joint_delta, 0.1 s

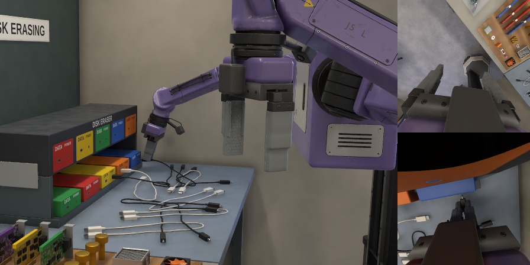R joints 99 63 47 52 -44 -59 3, 564 -627 910, 27 -3 -96, -14 -99 0, 11. L joints 104 117 105 121 -10 -160 105, 260 521 1160, 0 0 -100, 48 -88 0, 94. Torso joints 815. Base. Camera 298 1196 1292, 5 -99 -16, -100 -5 2

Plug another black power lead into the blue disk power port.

R484483507472518495489489 B500500500
